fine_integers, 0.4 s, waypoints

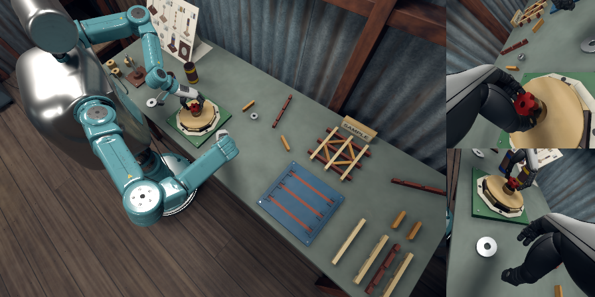R 366 -389 121, 0 0 -100, 45 89 0, 62, tips 15 8 124, 21 85 125, 4 85 125. L 368 -117 102, 0 -1 -100, -90 43 -1, 40, tips 14 -18 124, 21 -76 126, 4 -69 125. Base. Camera 217 -809 967, 15 44 -88, 85 -52 -12
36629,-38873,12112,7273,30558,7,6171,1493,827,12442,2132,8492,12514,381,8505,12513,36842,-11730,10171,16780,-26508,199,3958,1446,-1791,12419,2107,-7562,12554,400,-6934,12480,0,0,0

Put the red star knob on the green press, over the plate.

36621,-38856,12116,7275,30558,5,6246,1501,812,12441,2128,8511,12514,385,8523,12516,36841,-11729,10070,15256,-27413,201,2465,1744,-3685,12116,2057,-6106,12294,422,-6493,12362,-3,-3,0
